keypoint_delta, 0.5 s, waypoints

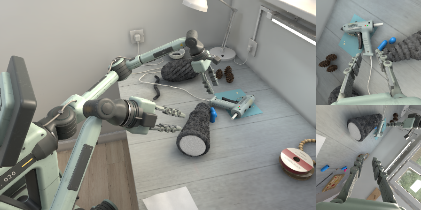R 35 458 481, 71 57 42, 30 -78 55, 26. L 219 598 846, 42 91 -3, -47 19 -86, 45. Camera 718, -2 64 77, 100 4 0

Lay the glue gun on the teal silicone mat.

R500500500 L474483489524493510521482508
